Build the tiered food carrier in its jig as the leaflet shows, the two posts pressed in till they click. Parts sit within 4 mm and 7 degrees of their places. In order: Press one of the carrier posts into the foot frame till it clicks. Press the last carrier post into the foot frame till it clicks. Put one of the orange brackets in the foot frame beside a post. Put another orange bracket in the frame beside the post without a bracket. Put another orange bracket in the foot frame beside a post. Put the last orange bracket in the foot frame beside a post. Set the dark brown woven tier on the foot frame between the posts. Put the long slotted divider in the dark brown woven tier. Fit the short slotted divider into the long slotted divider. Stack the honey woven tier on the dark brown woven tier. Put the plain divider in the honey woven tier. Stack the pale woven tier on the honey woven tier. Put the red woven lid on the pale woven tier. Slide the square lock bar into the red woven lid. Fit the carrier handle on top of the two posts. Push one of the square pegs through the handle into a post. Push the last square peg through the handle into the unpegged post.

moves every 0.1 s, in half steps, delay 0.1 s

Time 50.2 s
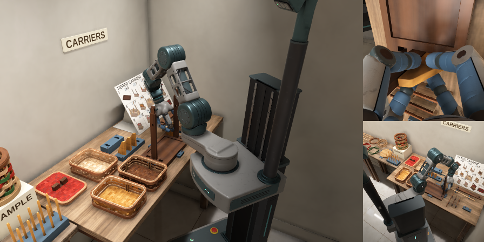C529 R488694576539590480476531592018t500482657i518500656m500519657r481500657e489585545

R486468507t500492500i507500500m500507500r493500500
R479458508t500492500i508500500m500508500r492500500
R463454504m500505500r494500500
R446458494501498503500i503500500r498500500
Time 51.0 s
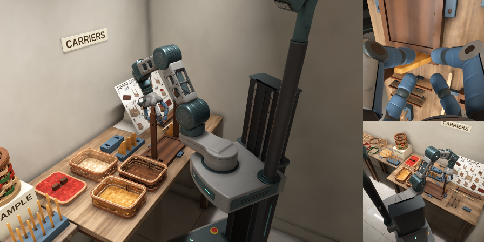C529 R470680574537591480475530592037t500472657i528500657m500528657r473500657e483585539

R401490446500500500500
R402494444
R408502445501500498500
R419510445
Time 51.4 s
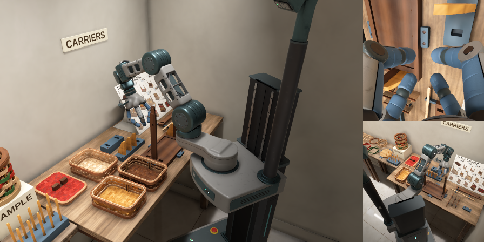C529 R449678563538591480475530592037t500472657i528500658m500528658r473500657e472589532

R438520451499500497500
R462530462
R491540476500500500500
R511546485
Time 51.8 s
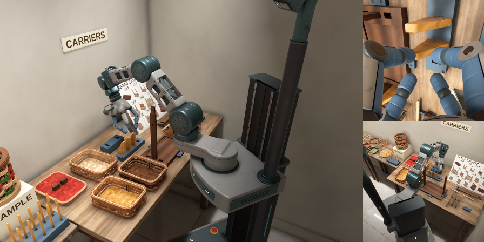C529 R436683553540590480475531592037t500472657i528500658m500528658r473500657e462594527

R519544491
R516534494
R511522496
R508514497
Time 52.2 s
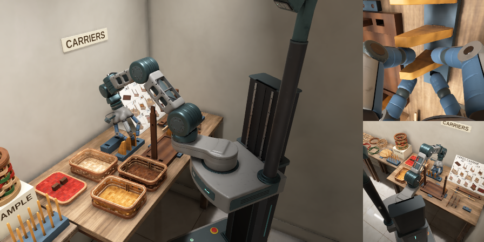C529 R438691550539590481475531592037t500472657i528500658m500528658r473500657e461595526

hold
hold
hold
Rt500504501i494500500m500494500r504500501
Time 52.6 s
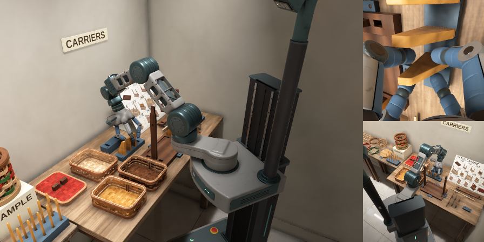C529 R439693550539590481475531592037t500472657i528500658m500528658r473500657e461595526

hold
Rt500504500i494500500m500494500r505500500
Rt500506500i494500500m500494500r506500500
Rt500506500i494500500m500494500r506500500
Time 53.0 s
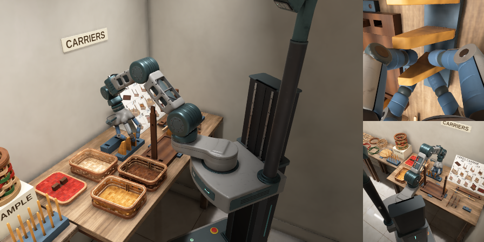C529 R439693550539590481475531592027t500476658i522500658m500522658r477500658e461595526

Rt500505500i494500500m500494500r506500500
Rt500501499i497500499m500497499r502500499
Rt500506496i489500494m500489494r510500494
Rt500511494i481500489m500481489r518500490
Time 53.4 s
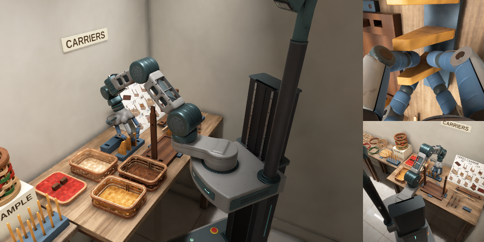C529 R439693550539590481475530592021t500480658i520500659m500520659r480500658e461595526

Rt500515493i476500486m500476486r523500487
Rr521500488
R500498500
R500488500
R500478500t500512494
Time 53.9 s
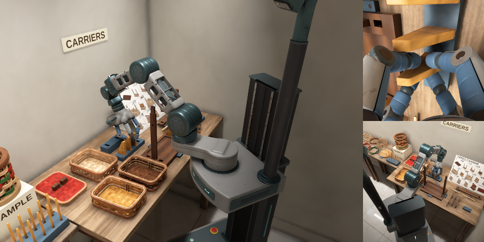C529 R439693550539590481475531592017t500482656i518500657m500518657r482500657e461595526

R500464500
R503456499
R518454493
R535458485499502502500
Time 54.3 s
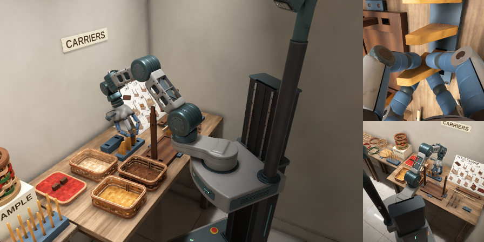C529 R439686550539590481475530592017t500482656i518500657m500518657r482500657e464592525

R547468468e545456476
R553484449e543458466
R553500434499500497500e536464457
R552510426
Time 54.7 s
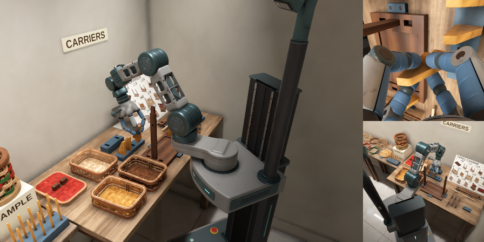C529 R448680543538590480476530592017t500482656i518500657m500518657r482500657e472583519

R547518431
R543522440501500498500
R533522460
R521518481
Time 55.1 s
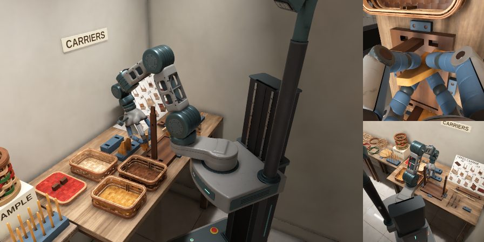C529 R458683529539590481476530592017t500482656i518500657m500518657r482500657e478578510

R511510496498500499500
R503504499
hold
hold
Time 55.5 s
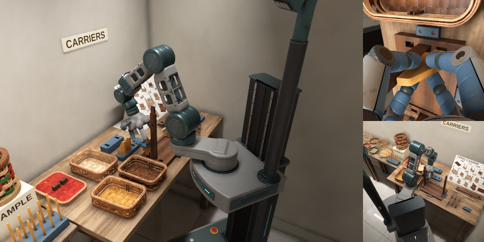C529 R461686526539590480476531592017t500482656i518500657m500518657r482500657e478578509

R502508501
R504516502
R504518502
R502516501
